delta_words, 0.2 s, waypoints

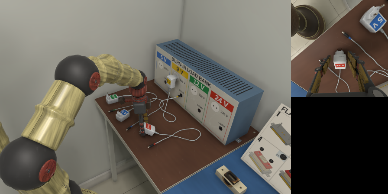R 0 832 830, 11 99 0, 5 0 100, 61. Base. Camera 883, 1 62 79, 100 -1 0

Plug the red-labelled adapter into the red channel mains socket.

R left 1 up 3 away 2 tipaway 0 close 31 B500500500
